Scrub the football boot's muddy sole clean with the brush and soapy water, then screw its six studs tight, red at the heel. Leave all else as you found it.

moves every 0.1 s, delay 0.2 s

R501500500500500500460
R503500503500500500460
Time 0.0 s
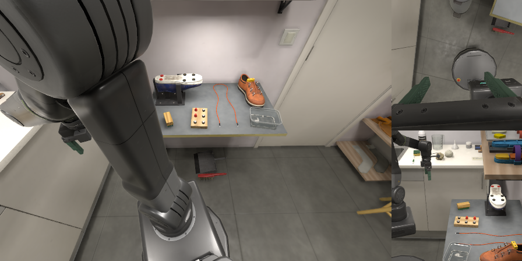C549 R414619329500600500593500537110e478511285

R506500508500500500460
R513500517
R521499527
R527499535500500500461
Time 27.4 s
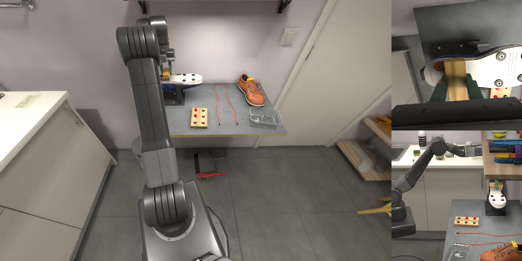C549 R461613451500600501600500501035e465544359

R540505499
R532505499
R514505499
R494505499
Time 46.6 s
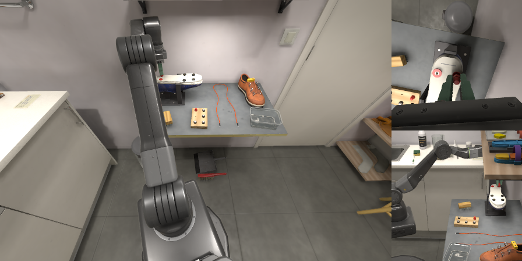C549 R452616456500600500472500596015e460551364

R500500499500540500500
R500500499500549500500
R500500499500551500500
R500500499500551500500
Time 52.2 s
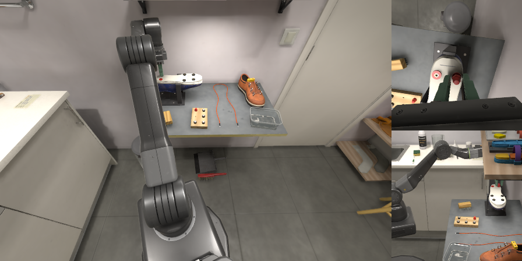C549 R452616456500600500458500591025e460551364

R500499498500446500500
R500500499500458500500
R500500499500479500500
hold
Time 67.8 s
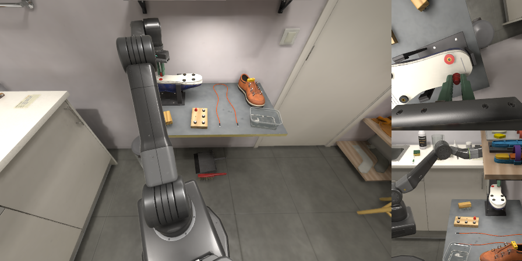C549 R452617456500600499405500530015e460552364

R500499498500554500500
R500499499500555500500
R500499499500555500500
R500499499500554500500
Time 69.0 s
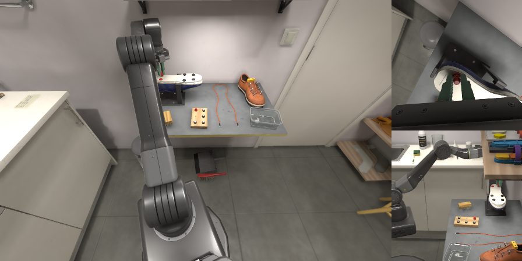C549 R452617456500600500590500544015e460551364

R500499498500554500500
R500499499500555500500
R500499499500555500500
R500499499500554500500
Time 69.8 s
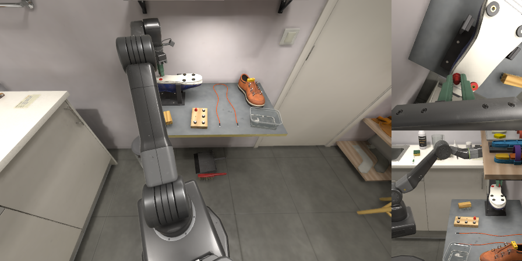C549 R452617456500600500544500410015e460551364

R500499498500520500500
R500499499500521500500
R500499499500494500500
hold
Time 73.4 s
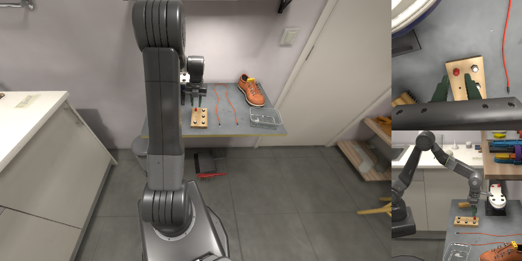C549 R503642417499600500599501485031e484530344

R499510499500505499500
R499514499500505500500
R500514499500504500500
R500513499
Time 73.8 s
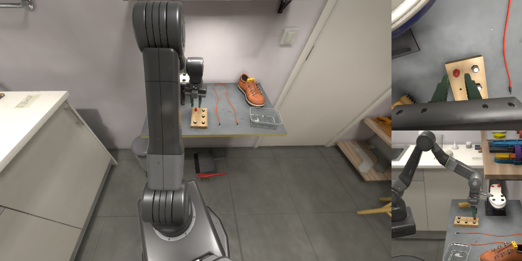C549 R502645417500600500598500480031e484531346

R500511499
R500506499
hold
hold
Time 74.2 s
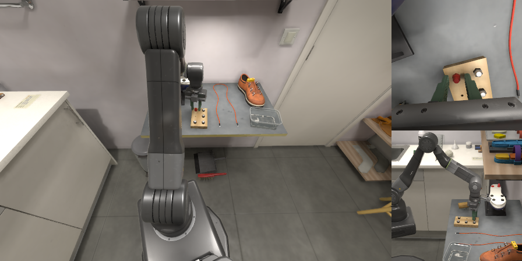C549 R502651417500600500597500478031e484533348

R499499499500500500469
hold
hold
hold
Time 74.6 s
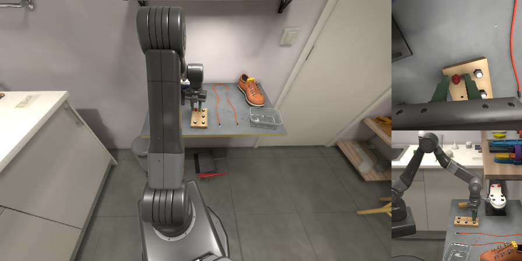C549 R502651417500600500597500478031e484533348

hold
hold
hold
hold
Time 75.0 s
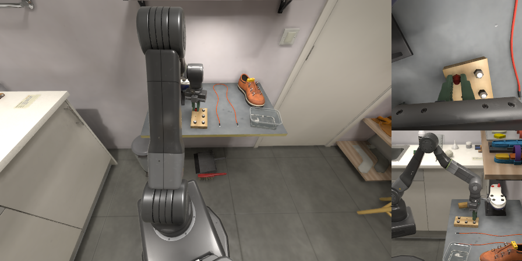C549 R502651417500600500597500478015e484533348

R500492499
R500483499
R499472499501499500500
R498464499501498500500
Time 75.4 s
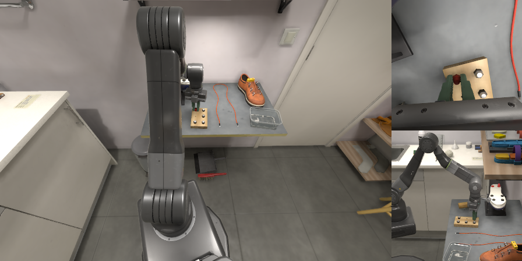C549 R502649417500600500597500478015e484532346

R494455502500495500500
R490450505500491500500
R486455507500486500500
R484463508500483500500
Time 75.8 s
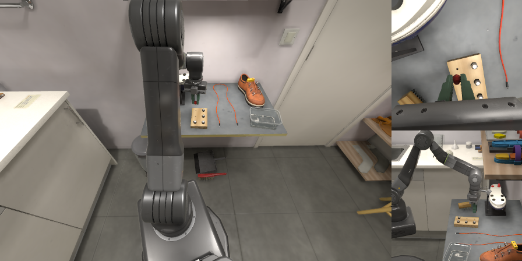C549 R501632418500600500599500483015e482526339

R482471509499481500500
R482477509500481500500
R482483509500481500500
R482486508500482500500
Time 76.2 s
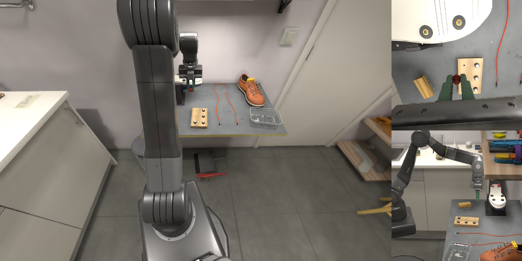C549 R494618422500600500600500509015e480525337

R482489509500482500500
R482490509500481500500
R482491509500481500500
R482493509500482501500
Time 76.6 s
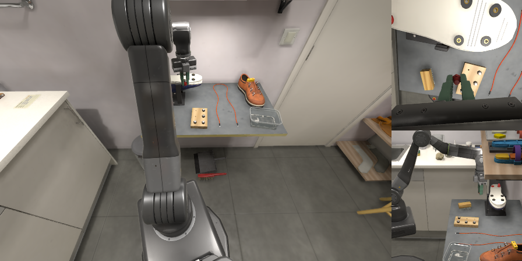C549 R486612426500600500593500536015e477526338

R482494509500482501500
R482495509501481500500
R482496509501481500500
R482497508500482500500
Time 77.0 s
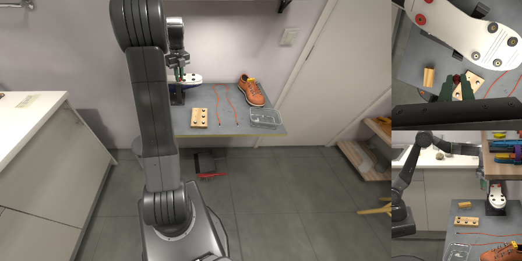C549 R479609431500600500580501560015e474528341

R482498509500482500500
R482498509500481500500
R483498509500481500500
R482499509501482500500
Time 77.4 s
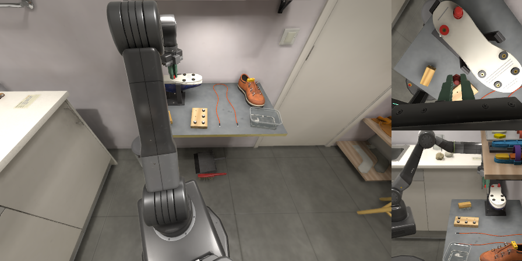C549 R471608435500600500560500580015e470531345

R482499509501482500500
R482499509500482500500
R482499509500481500500
R482499509500481501500
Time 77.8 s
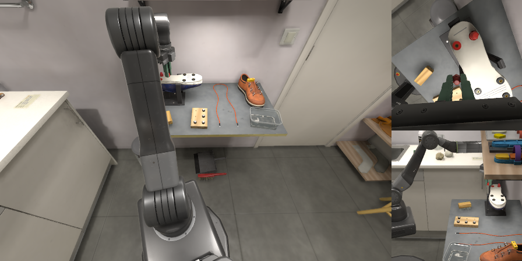C549 R463608439500600500535500593015e466534348

R483499509500482501500
R483499509500482500500
R486500507501485500500
R489499505501489500500
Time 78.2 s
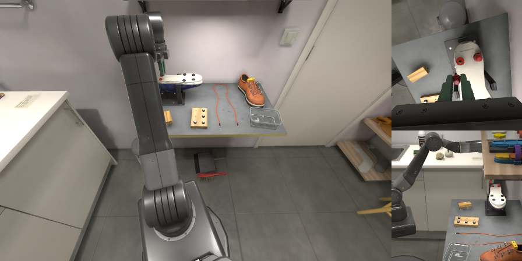C549 R456608444499600500508500600015e463539352

R494499502500494500500
hold
hold
hold
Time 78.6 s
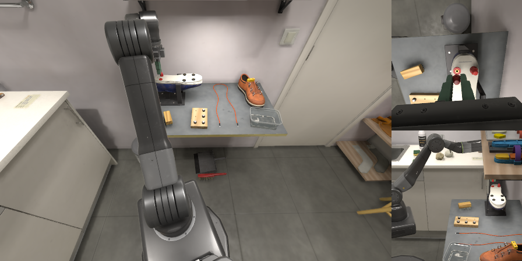C549 R452608446500600500494500600015e461540354

hold
R500503499
R500508499
R500513499
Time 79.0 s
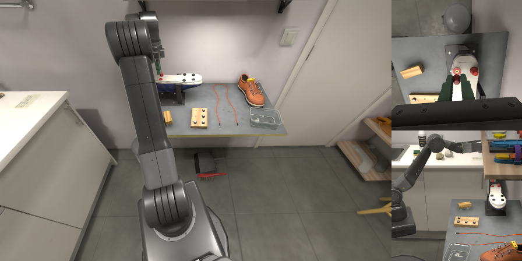C549 R452608446500600500494500600015e461540354

R500515499
R500512499
R500507499
R500503499
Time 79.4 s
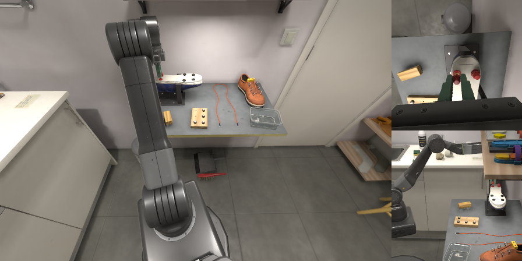C549 R452614446500600500494500600015e461541355

R500503499500503500500
R500502499500523500500
R500500499500544500500
R500500499500554500500
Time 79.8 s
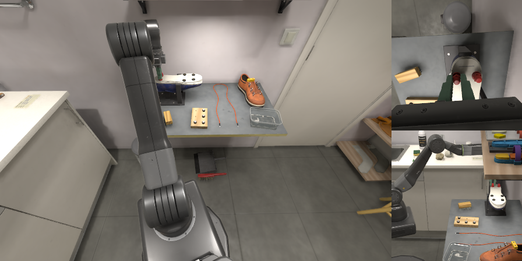C549 R452616446500600500500500600015e461541355

R500500499500555500500
R500500499500556500500
R500500499500556500500
R500500499500556500500
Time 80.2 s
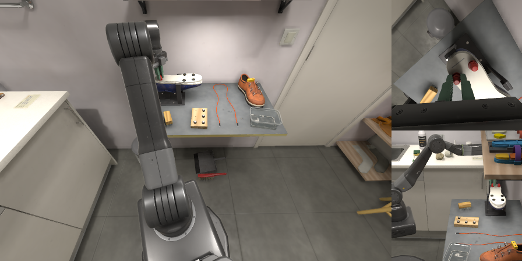C549 R452616446500600500571500571015e461541355

R500500499500556500500
R500500499500556500500
R500500499500556500500
R500500499500556500500
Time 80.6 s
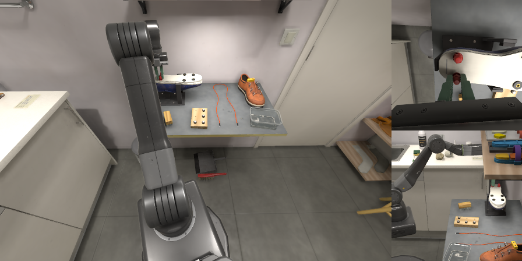C549 R452616446500600500600500495015e461541355

R500499499500556500500
R500499499500556500500
R500499499500555500500
R500499499500555500500
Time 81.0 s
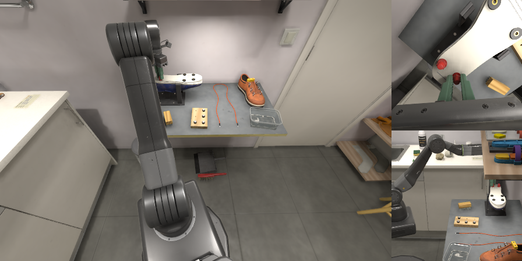C549 R452616446500600500564500423015e461541355

R500499499500556500500
R500499499500556500500
R500499499500556500500
R500499498500556500500
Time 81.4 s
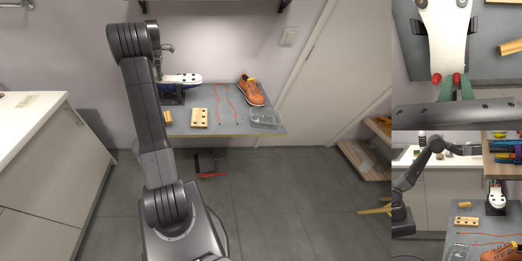C549 R452616446500600500487500401015e461541355

R500499498500552500500
R500499499500533500500
R500499499500512500500
R500499499500502500500
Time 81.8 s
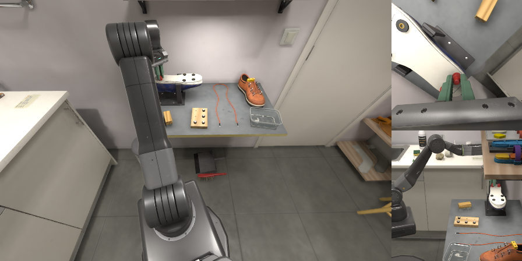C549 R452616446500600500422500438015e461541355

hold
R500499499500500500510
hold
hold
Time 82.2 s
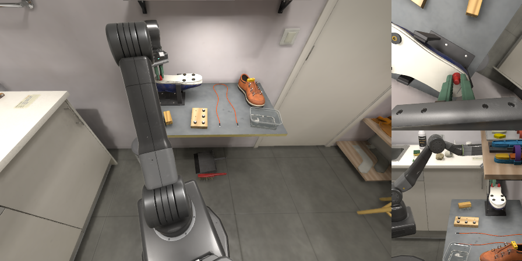C549 R452616446500600500419500442015e461541355

hold
hold
hold
R500499499500496500500
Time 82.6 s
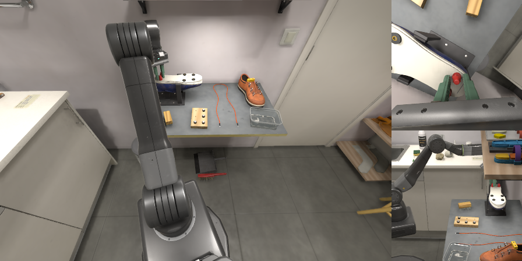C549 R452616446500600500419500442025e461541355

R500499499500478500500
R500500498500458500500
R500500498500448500500
R500499499500446500500
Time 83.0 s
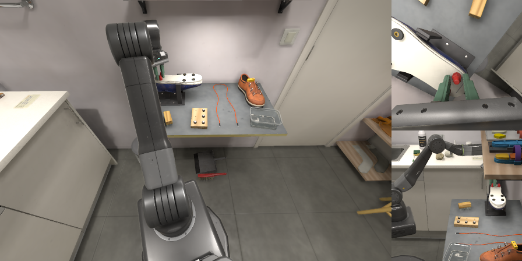C549 R452616446500600500433500425025e461541355

R501499499500445500500
R501499499500446500500
R500499499500446500500
R500499499500446500500
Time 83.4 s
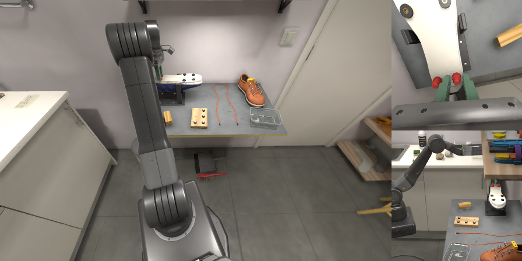C549 R452616446500600500508500400025e461541355

R500499499500446500500
R500499499500446500500
R500499499500445500500
R500499499500445500500
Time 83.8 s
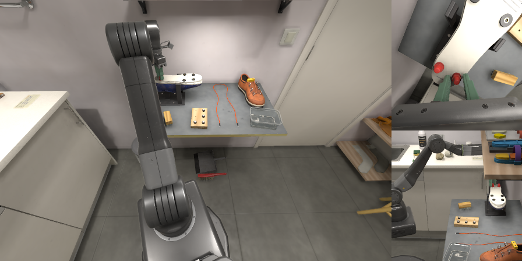C549 R452616446500600500577500436025e461541355

R500499499500446500500
R500499499500446500500
R500499499500446500500
R500499499500446500500
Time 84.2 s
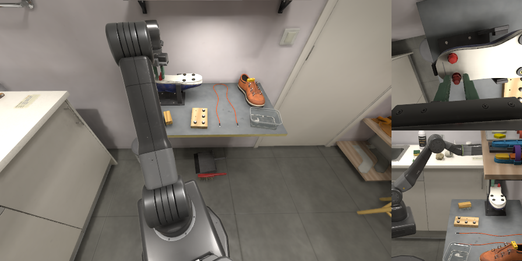C549 R452616446500600500599500512025e461541355

R500499499500446500500
R500500498500446500500
R500500498500446500500
R500499499500446500500
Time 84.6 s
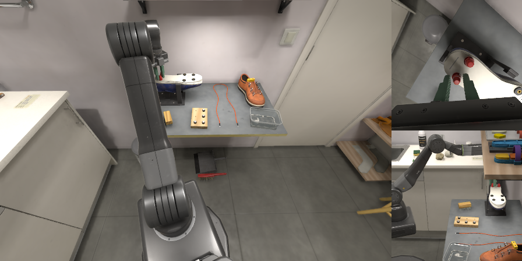C549 R452616446500600500561500580025e461541355

R500499499500446500500
R500499499500446500500
R500499499500445500500
R500499499501445500500
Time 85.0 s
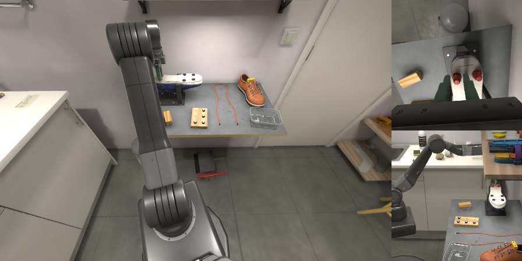C549 R452616446500600499485500599025e461541355

R500499499501446500500
R500499499500450500500
R500499499500468500500
R500499499500488500500
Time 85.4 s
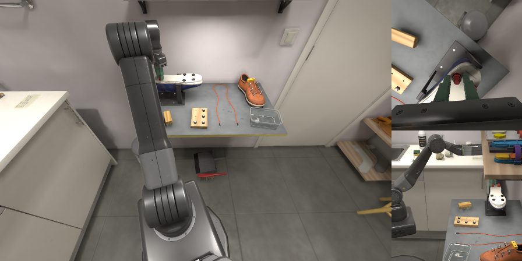C549 R452616446500600500418500558025e461541355

hold
R500499499500500500475
hold
hold
